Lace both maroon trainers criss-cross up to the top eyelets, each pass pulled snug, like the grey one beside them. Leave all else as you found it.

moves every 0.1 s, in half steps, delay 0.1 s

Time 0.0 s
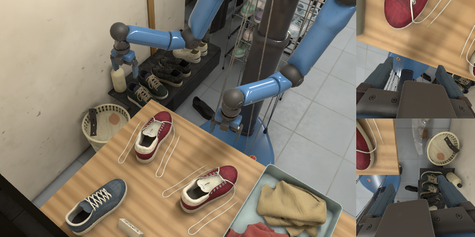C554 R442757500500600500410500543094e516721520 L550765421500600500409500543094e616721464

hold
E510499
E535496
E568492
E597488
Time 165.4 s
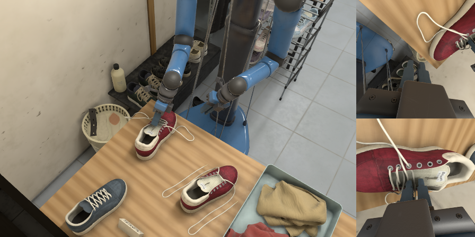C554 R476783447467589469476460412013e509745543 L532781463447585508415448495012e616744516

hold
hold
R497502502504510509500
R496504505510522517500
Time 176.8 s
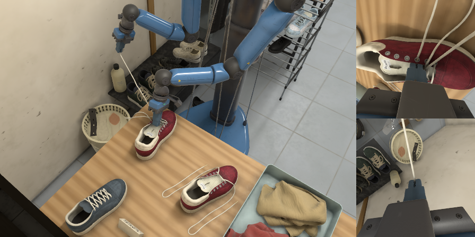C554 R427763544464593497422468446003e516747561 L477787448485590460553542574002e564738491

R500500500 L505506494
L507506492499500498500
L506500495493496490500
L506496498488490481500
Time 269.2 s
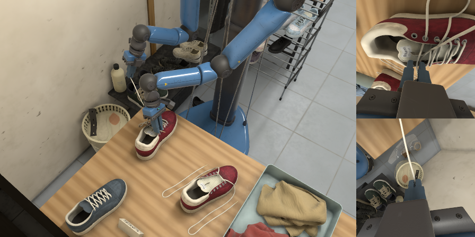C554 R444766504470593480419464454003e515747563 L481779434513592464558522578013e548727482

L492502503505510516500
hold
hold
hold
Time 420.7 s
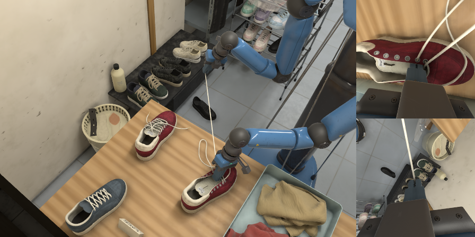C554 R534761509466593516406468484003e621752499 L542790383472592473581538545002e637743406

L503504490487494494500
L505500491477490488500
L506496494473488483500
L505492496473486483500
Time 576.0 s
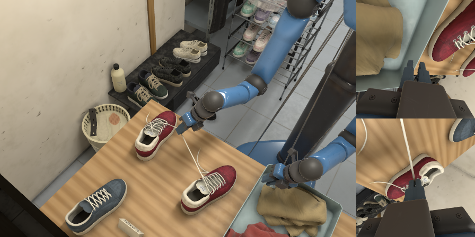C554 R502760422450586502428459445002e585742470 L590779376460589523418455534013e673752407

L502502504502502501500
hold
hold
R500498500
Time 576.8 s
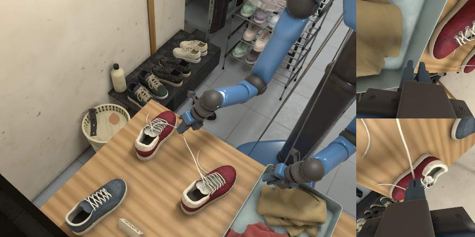C554 R505761422454589500421459454002e585742471 L590779377460588525419453536013e674752408

R576536476468556469500
R580538476471558464500
R580542476476560462500
R579548478482564464500
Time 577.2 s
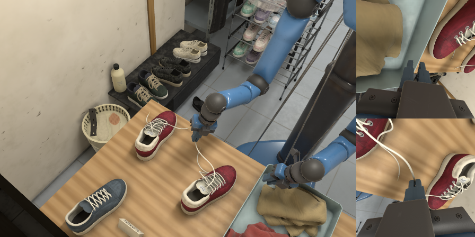C554 R521769417476597494403475499002e588743472 L590779377460588525419453536013e674752408

R575558480489568468500
R571570482495570474500
R565578486501568479500
R556580489506564487500
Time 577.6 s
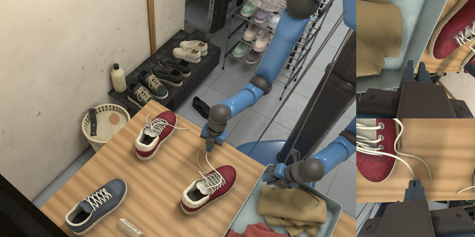C554 R539786412496600496416499555002e593745473 L590779377460588525419453536013e674752408

R544576494505552491500
R530566497503530495500
R519556500502514497500
R511546502
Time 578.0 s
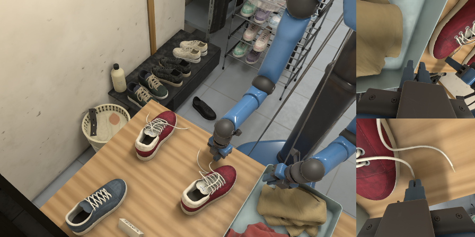C554 R546800411500600500433500574002e595746474 L590779377460588525419453536013e674752408

R507534504500500500514
R503516502
R500504500499500502500
hold
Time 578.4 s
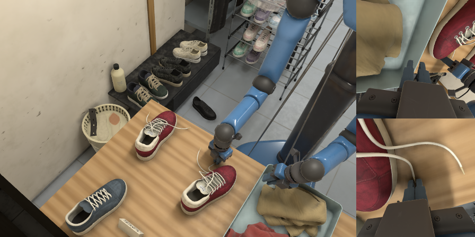C554 R547806411500600500434500575013e596746475 L590779377460588525419453536013e674752408

hold
R500498500
hold
hold
R499478502
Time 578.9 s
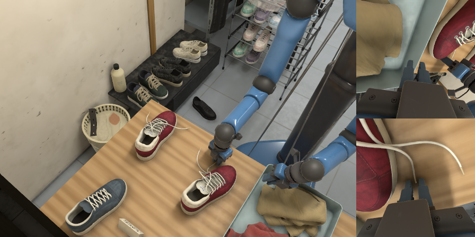C554 R547806411500600500434500575016e596747475 L590779377460588525419453536013e674752408

R496456502500498500504
R480442506504488498500
R457440509509474496500
R429460513513454494500
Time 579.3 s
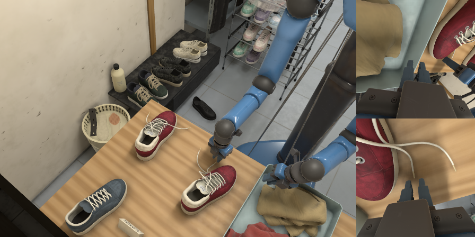C554 R545798412500600501431499572016e595746474 L590779377460588525419453536013e674752408

R411484516518438490500
R420506520516438489500 L498500499
R441520520511448490500
R472526518505464496500
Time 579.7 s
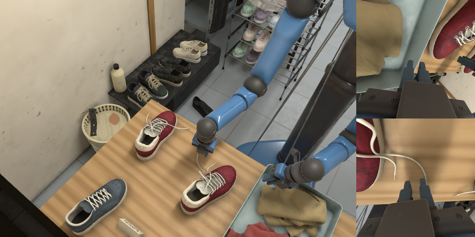C554 R529793416504599513408499539020e582739465 L590779377460588525419453536013e674752408

R493524515502480501500
R504518509
R503506502500498500500
hold
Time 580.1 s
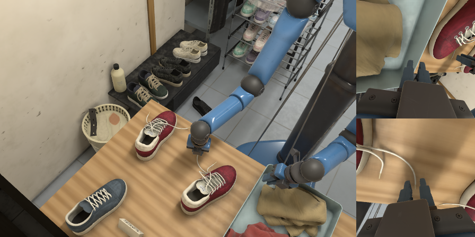C554 R525798419504599516402500522020e580738465 L590779377460588525419453536013e674752408

hold
hold
hold
R502512508499508502500
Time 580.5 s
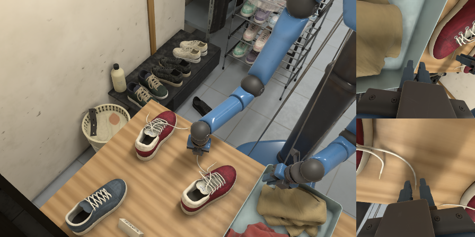C554 R525798419504599516402500521020e580738465 L590779377460588525419453536013e674752408

R505524515500514500500
R505528515500510500500
R503526511
R500522507
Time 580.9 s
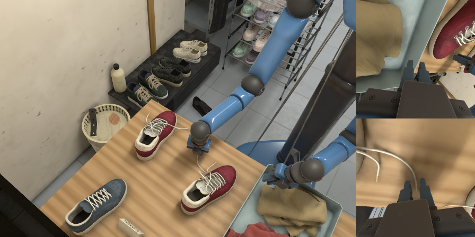C554 R526803421505599516404500528020e581739467 L590779377460588525419453536013e674752408

R501514503
R500508500
hold
hold
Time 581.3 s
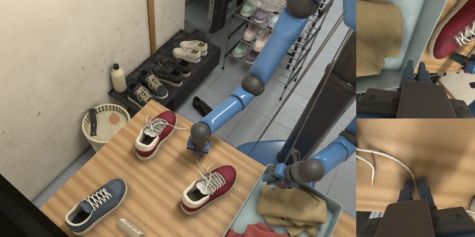C554 R526806422504599516404500528020e581739467 L590779377460588525419453536013e674752408

R500502500500500500480
hold
hold
hold
hold
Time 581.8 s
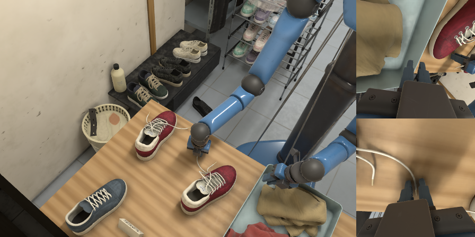C554 R526806422505599515404500528009e581739467 L590779377460588525419453536013e674752408

hold
hold
R500494500
R500484500
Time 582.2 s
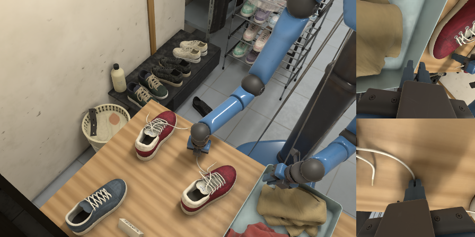C554 R526806422504599515404500528003e581739467 L590779377460588525419453536013e674752408

R499468495
R497460489
R498470492
hold
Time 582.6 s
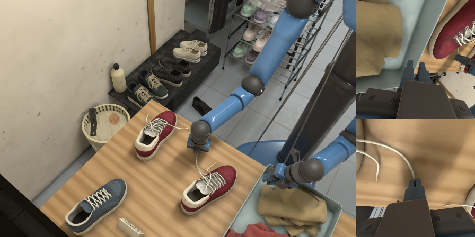C554 R525799420504599515404500528003e581739466 L590779377460588525419453536013e674752408

hold
hold
hold
hold
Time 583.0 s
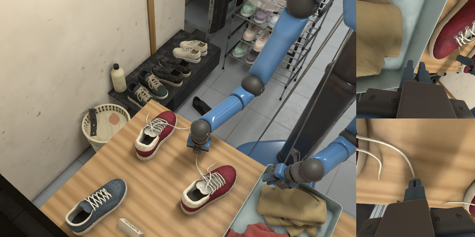C554 R526799420504599516404500528003e581739466 L590779377460588525419453536013e674752408

hold
hold
hold
R500498500500502500500
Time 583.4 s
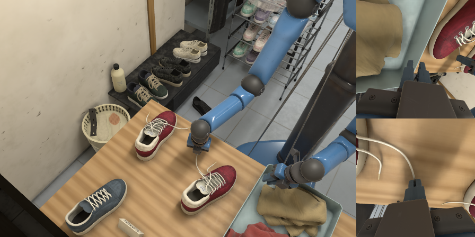C554 R526799420504599516404500528003e581739466 L590779377460588525419453536013e674752408

R496492495497514501500
R490482489491528504500
R483470482485544505500
R478462478482558506500
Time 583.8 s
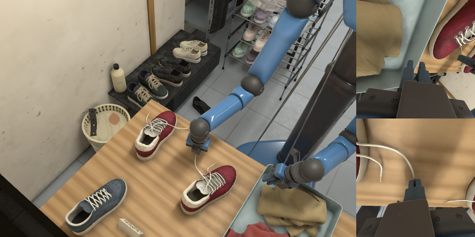C554 R524797419505599512408500538003e580738466 L590779377460588525419453536013e674752408

R480458476481566505500
R480456476478570501500
R480458479477570500500
R483462478478568498500
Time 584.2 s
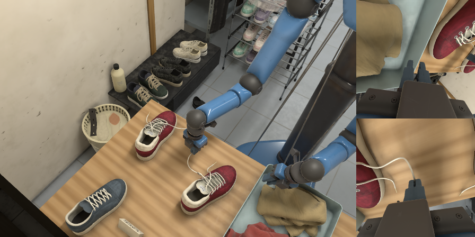C554 R519787413503600493441508581003e578738469 L590779377460588525419453536013e674752408

R486466477479568496500
R487470476480570498500
R488476469479570499500
R491480464477570500500
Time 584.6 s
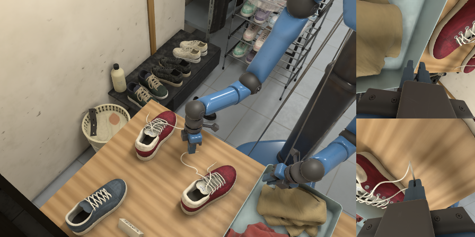C554 R516780408496597477490522597003e580740470 L590779377460588525419453536013e674752408

R493484461475568499500
R495490457476566497500
R496494456474566496500
R499496455473564495500
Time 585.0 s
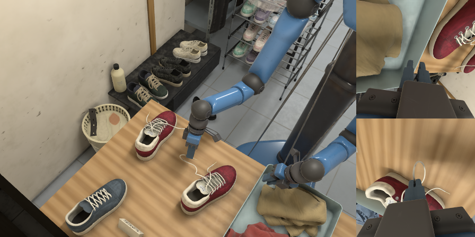C554 R515777399483592465538539584002e584741471 L590779377460588525419453536013e674752408

R508502460480556498500
R516508463489548498500
R520512467494538499500
R517510475497528501500
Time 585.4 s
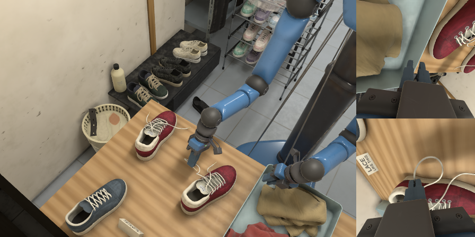C554 R516778391471588463566547559002e587742469 L590779377460588525419453536013e674752408

R510506487499516502500
hold
hold
R499500502
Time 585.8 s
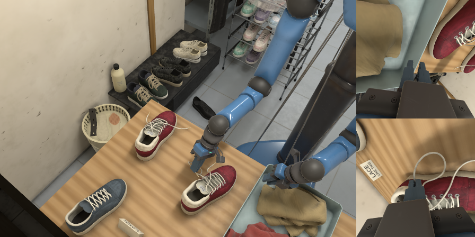C554 R518779387465587466573548549002e589742468 L590779377460588525419453536013e674752408

hold
hold
hold
hold
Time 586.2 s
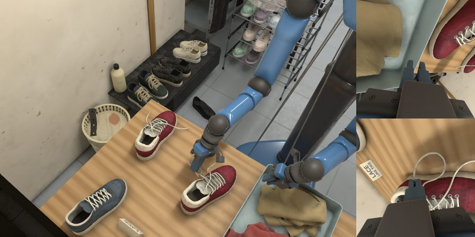C554 R518779388465587466573548549002e589742468 L590779377460588525419453536013e674752408

R501500498497510498500
R502500497492518493500
R502500497492516493500
R501498498495512497500
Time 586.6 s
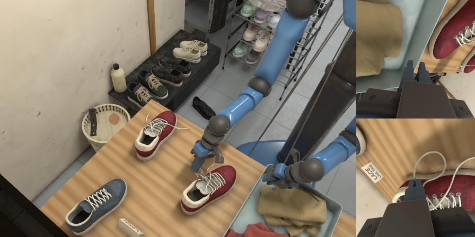C554 R519779387465587466578547541002e589742468 L590779377460588525419453536013e674752408

hold
hold
hold
hold
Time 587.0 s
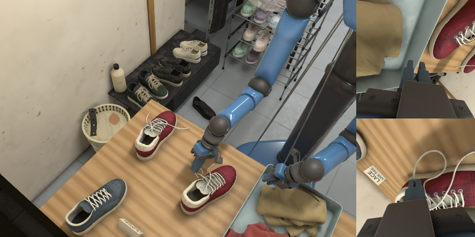C554 R519779387465587466580547537002e589742468 L590779377460588525419453536013e674752408

R502502497
R503502495
R504500493
R504500493
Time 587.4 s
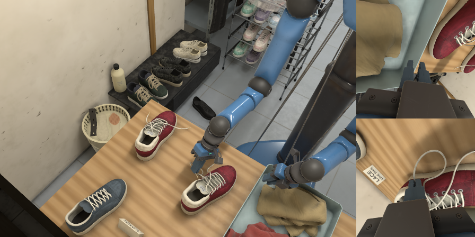C554 R519780386465587466580547537002e589742467 L590779377460588525419453536013e674752408

R504500493
R504502493
R505502491
R505502491498500499500
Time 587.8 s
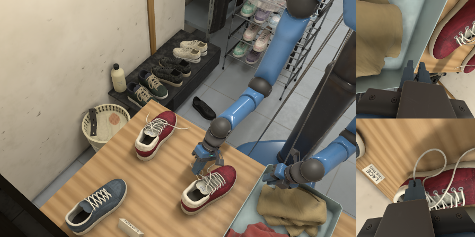C554 R520780385465587466580547537002e590742467 L590779377460588525419453536013e674752408

R503504495488492493500
R499506497478486489500
R498502499484490492500
hold
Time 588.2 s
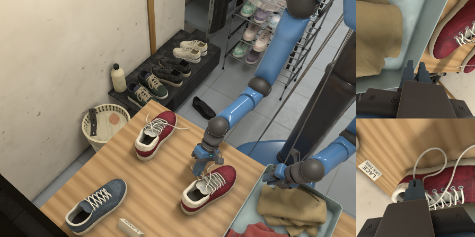C554 R520781383470585457580547538002e589743469 L590779377460588525419453536013e674752408

hold
hold
hold
hold
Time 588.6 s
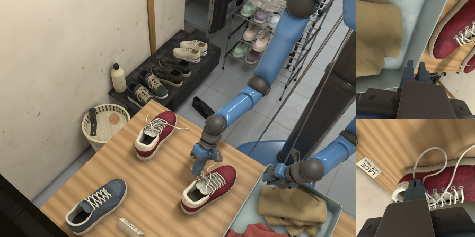C554 R520781383472585455580547538002e589743469 L590779377460588525419453536013e674752408

hold
hold
hold
R500500500
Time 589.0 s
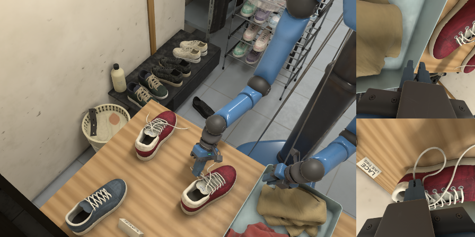C554 R520781383472585455580547538002e589743469 L590779377460588525419453536013e674752408

hold
hold
hold
R498502499488492493500 L486488492495486490500
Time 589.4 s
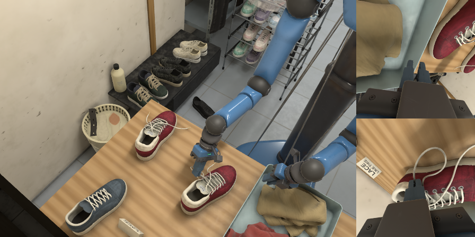C554 R520781383472585455580547538002e589743469 L590779377460588525419453536013e674752408

R499506497477484488500 L468474483487472478500
R499508497473482486500 L443460475476462474500
R498506496472480485500 L425454473464462474500
R498502496471480487500 L415462486457500483500
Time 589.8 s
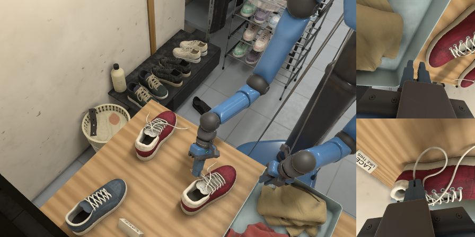C554 R520782383483579442580546539002e588743472 L583774373469595509408467524013e665751404

R500500496472482488500 L415478498455544489500
R504500498473482486500 L429492506461568488500
R504498498472482485500 L440500510466576486500
R504500498473482486500 L446502512469578486500
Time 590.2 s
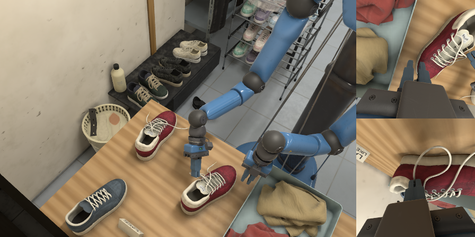C554 R520783382500566425579546541002e584743475 L565769372478596484415489551013e648747402

R502500497473480486500 L448504513470578484500
R502500497473480486500 L446504512468578483500
R500500496473482486500 L446504512469578481500
R502500497473482486500 L450504514470576480500
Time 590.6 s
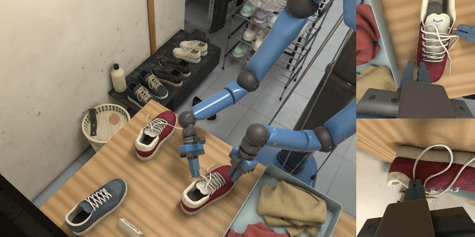C554 R521783381518548414578547542002e576739474 L553770375477594474458515590013e640744404

R501498498475482487500 L451502512470574480500
R501498498484490492500 L451502512469572479500
L451502512470574477500
L451502512468574476500
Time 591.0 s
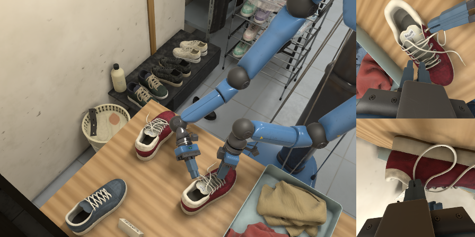C554 R521783380532530410577547543002e565731470 L540771378475590465524541588013e631739406

L451502512468574476500
L456504511471566475500
L464502509475554480500
L474500508482538487500
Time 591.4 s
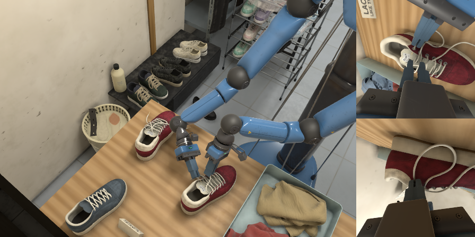C554 R521783380532530410577547543002e565731470 L530772380472587459570548553013e625735408

L484500504489524491500
L493500500494512494500
L499498502498504499500
hold
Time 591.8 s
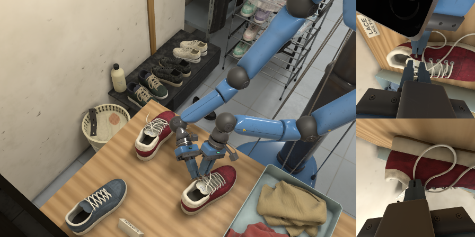C554 R521783380532530410577547543002e565731470 L527772381470585457580547537013e623734409

L500500500
L499500497500500500503
L498500485497498498500
L495500469490496497500
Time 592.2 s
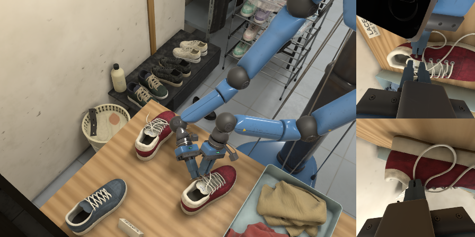C554 R521783380532530410577547543002e565731470 L527772381470585457580547537013e623734409

L490500459487494494500
L486502454485494493500
L486506468489496495500
L491514488
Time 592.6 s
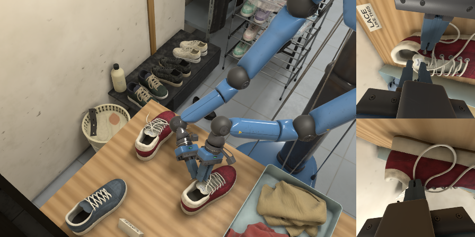C554 R521783380532530410577547543002e565731470 L524773371476582448581547535016e618730407

L502518504
L514516511
L518514516
L519514514
